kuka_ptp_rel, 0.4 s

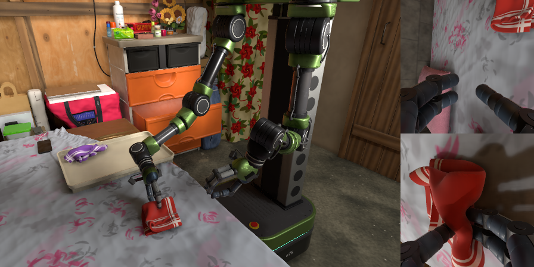R joints -10 26 44 84 -75 71, 591 60 507, 4 63 -78, -2 -78 -63, 5, tips 0 -15 145, 12 7 145, -12 6 146. L joints 27 -8 127 18 -108 -29, 501 304 692, 82 -23 -52, -53 -1 -85, 20, tips 0 19 145, 12 -18 146, -12 -18 146. Torso joints 368. Base. Camera 877 875 1192, -46 -79 -41, -86 51 0

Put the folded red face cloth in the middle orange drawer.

R: PTP_REL {A1 -1.27, A2 -8.52, A3 21.24, A4 -4.69, A5 3.35, A6 11.31}
R: GRIP(0.0)
L: GRIP(20.3)
